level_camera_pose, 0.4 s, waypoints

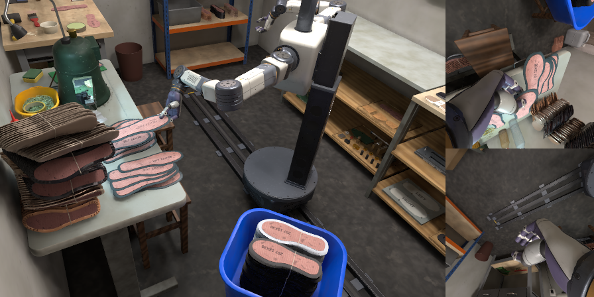R 284 821 2212, -72 31 62, 23 95 -20, 21, tips 15 29 125, 21 65 125, 4 65 125, -12 65 122, -28 67 109. L -198 835 1142, -54 2 -84, -17 -98 8, 0, tips 15 -38 124, 21 -52 125, 4 -52 125, -13 -50 121, -28 -50 109. Base. Camera 1706, 4 65 76, 100 -6 0
R571705803428531562523595480021t500500500i500500500m500500500r500500500l500500500 L451709536446502416483402508000t500500500i500500500m500500500r500500500l500500500 B500500500

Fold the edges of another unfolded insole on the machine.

Rl500500499 L428701537436499424489401510000t501488496i499507497m500502499r500501500l500499500
